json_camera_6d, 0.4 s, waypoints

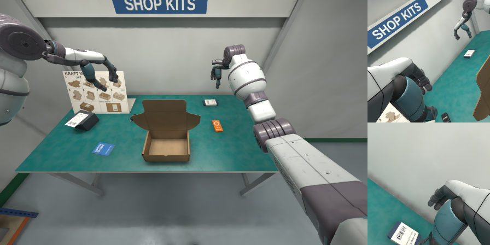R 225 -292 874, 0 66 75, -10 -75 66, 93, tips 21 1 153, 30 115 155, 6 114 154. L -332 -174 537, 7 53 84, -42 78 -46, 40, tips 21 -28 153, 30 -88 154, 5 -89 154. Base. Head 0 48. Camera 1456, 0 -67 -74
{"right": {"position": [0.225, -0.292, 0.874], "rotation": [-0.995, 0.072, -0.069, -0.099, -0.749, 0.655], "gripper": 0.093, "thumb": [0.021, 0.001, 0.153], "index": [0.030, 0.115, 0.155], "middle": [0.006, 0.114, 0.154]}, "left": {"position": [-0.332, -0.174, 0.537], "rotation": [0.906, 0.321, -0.274, -0.417, 0.781, -0.464], "gripper": 0.040, "thumb": [0.021, -0.028, 0.153], "index": [0.030, -0.088, 0.154], "middle": [0.005, -0.089, 0.154]}, "base": [0.000, 0.000, 0.000], "head": [0.000, 0.836]}

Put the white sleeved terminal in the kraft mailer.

{"right": {"position": [0.220, -0.255, 0.937], "rotation": [-0.999, 0.039, -0.023, -0.044, -0.745, 0.665], "gripper": 0.093, "thumb": [0.021, 0.002, 0.153], "index": [0.029, 0.115, 0.155], "middle": [0.006, 0.115, 0.154]}, "left": {"position": [-0.331, -0.174, 0.537], "rotation": [0.906, 0.321, -0.275, -0.418, 0.782, -0.463], "gripper": 0.040, "thumb": [0.021, -0.028, 0.153], "index": [0.030, -0.088, 0.154], "middle": [0.005, -0.088, 0.154]}, "base": [0.000, 0.000, 0.000], "head": [0.000, 0.834]}
